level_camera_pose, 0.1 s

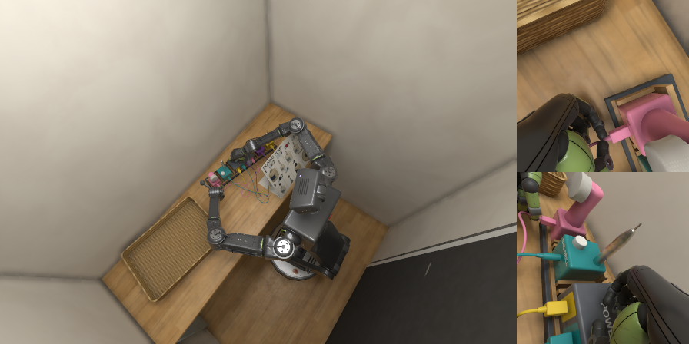R -242 1369 774, -11 99 5, -99 -11 -1, 11, tips 19 27 108, 18 64 108, 6 44 74, -10 40 66, -22 39 60. L -342 1405 598, 29 61 73, 53 -74 41, 0, tips 17 -38 106, 20 -52 108, 7 -45 62, -10 -43 55, -22 -42 50. Base. Camera 1449, -6 89 45, 100 7 0
R440842443489599505401489499011t500500500i500500500m500500500r500500500l500500500 L415851400529561573553426541000t500500500i500500500m500500500r500500500l500500500 B500500500

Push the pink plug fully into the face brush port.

R440843443489599505401489499011t498501499 L415851399t502493496i500508495r500501501
